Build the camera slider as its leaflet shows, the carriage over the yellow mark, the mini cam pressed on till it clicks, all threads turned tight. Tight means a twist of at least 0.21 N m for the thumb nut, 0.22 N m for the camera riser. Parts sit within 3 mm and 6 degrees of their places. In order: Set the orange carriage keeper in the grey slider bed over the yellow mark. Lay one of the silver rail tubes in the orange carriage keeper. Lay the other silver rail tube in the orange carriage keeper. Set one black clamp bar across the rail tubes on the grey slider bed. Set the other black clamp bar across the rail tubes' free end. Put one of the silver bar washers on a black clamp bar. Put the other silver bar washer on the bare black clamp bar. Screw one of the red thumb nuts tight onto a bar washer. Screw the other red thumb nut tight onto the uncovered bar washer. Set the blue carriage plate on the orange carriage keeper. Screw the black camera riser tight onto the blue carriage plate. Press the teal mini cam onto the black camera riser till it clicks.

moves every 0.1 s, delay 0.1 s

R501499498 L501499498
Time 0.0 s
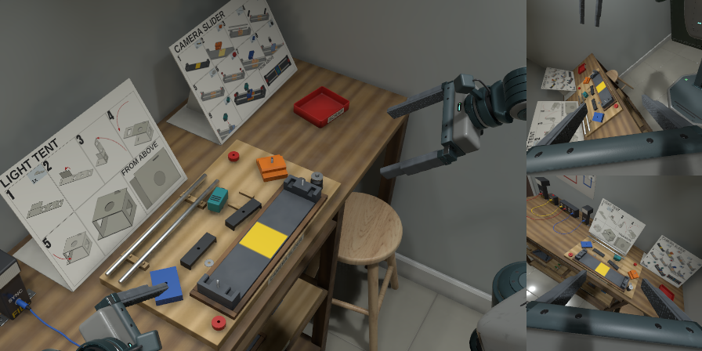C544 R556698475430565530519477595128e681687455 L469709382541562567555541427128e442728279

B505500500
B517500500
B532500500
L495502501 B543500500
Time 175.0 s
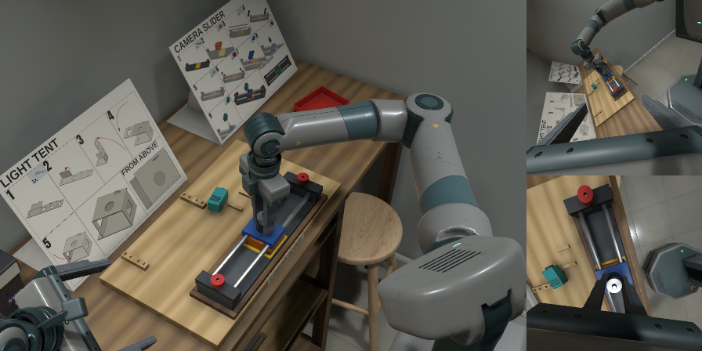C544 R499774489500600500553500415033e582712506 L445709394541562566555541427128e418728290

hold
hold
hold
R500498498500493500500
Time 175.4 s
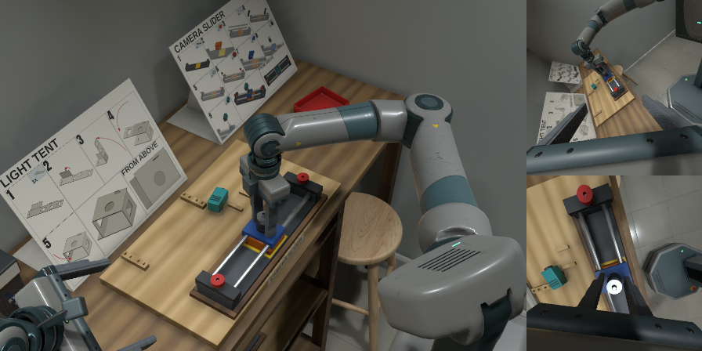C544 R499774490500600500553500415045e582712506 L445709394541562566555541427128e418728290

R500498498500472500500
R500498499500450500500e497499500
R500499499500434500500
R500499499501428500500
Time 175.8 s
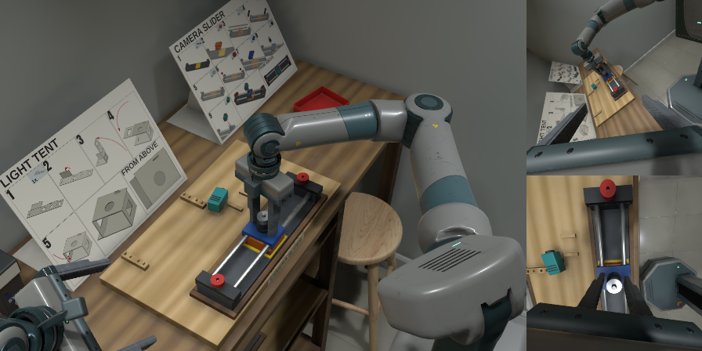C544 R499774489500600500578500438045e582712506 L445709394541562566555541427128e418728290

R501499499501426500500
R501498499500425500500e500498501
R501498499500425500500
R500498499500426500500
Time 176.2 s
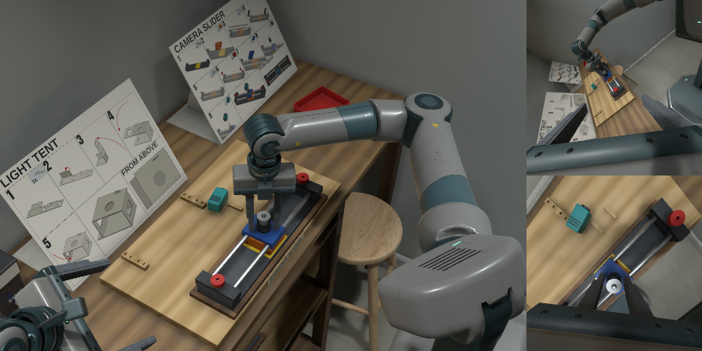C544 R499774489500600500599500517045e582712506 L445709394541562566555541427128e419728290

R500498498500426500500
R500499498500426500500
R500499498500425500500e497498500
R500499499500425500500
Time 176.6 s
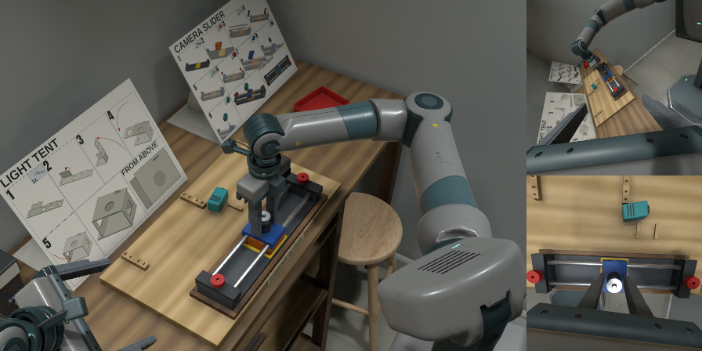C544 R499774489500600500553500585045e582711506 L445709394541562566555541427128e418728290

R500498499500425500500
R501499499500425500500
R501498499500426500500
R501498499500426500500
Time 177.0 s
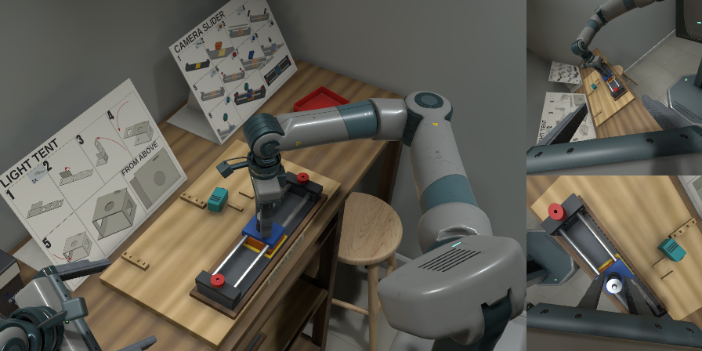C544 R499774489500600500471500596045e582711506 L445709394541562566555541427128e418728290

R501498499500426500500e497499500
R501499498500425500500
R500499499500425500500
R500499499500425500500
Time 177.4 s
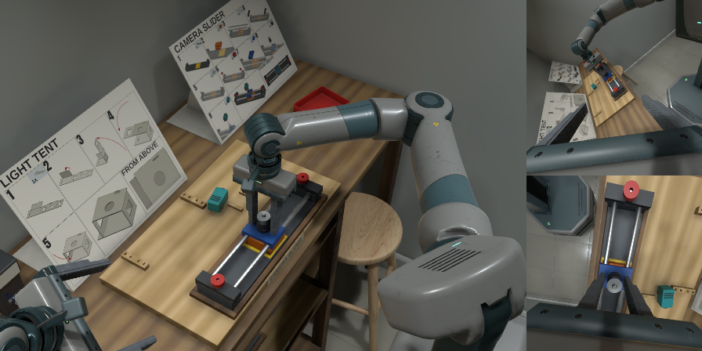C544 R499774489500600500409500542045e582711506 L445709394541562566555541427128e418728290

R500498499500426500500e496499500
R500498499500426500500
R500498499501426500500
R501499499501425500500
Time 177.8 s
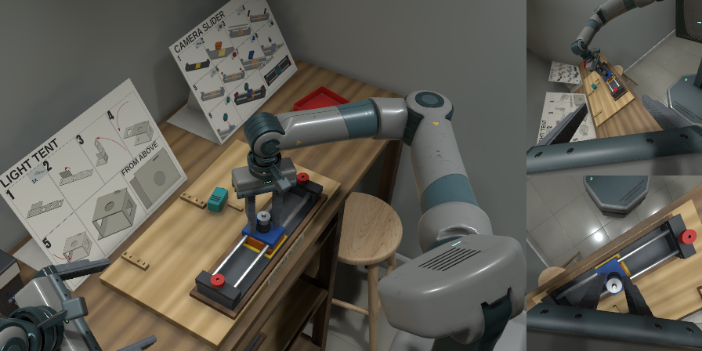C544 R499774489500600500409500459045e582710506 L445709394541562566555541427128e419728290

R501499498501425500500
R501499498500425500500e496499500
R501499499500428500500
R500498499500447500500
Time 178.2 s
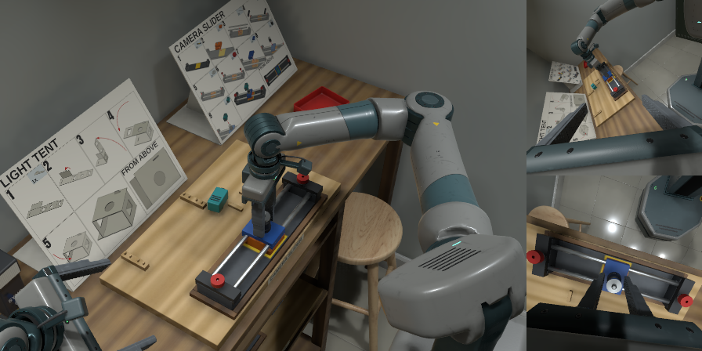C544 R499774489500600500470500404045e582711506 L445709394541562566555541427128e419728290

R500498499501470500460
R500499499501489500460
R501499499501497500461
R501499499
